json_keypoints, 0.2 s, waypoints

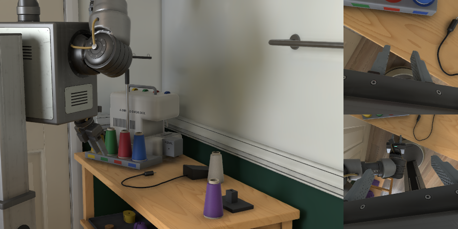R 457 24 539, 0 0 -100, 0 -100 0, 110. L 444 54 90, 48 -14 -87, -28 -96 0, 40. Base. Camera -1044 -1071 544, 86 48 -17, 48 -87 0
{"right": {"points": [457.3, 23.7, 658.8, 457.2, 88.7, 538.8, 457.1, -41.3, 538.8]}, "left": {"points": [386.5, 70.7, 194.5, 435.4, 25.3, 90.3, 452.4, 83.2, 90.5]}, "base": [0.0, 0.0, 0.000]}

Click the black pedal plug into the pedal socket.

{"right": {"points": [456.4, 24.2, 659.1, 456.4, 89.1, 539.0, 456.4, -40.9, 539.1]}, "left": {"points": [385.9, 71.0, 194.7, 434.9, 25.6, 90.6, 451.9, 83.5, 90.8]}, "base": [0.0, 0.0, -0.109]}
